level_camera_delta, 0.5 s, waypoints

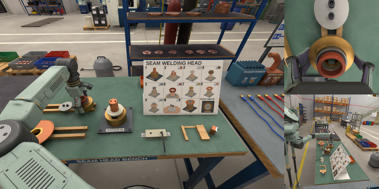R -342 502 507, 0 100 0, -4 0 100, 109. Base. Head -4 40. Camera 537, 0 64 76, 100 0 0

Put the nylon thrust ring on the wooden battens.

R500502500500500500511 B499500500 E499500
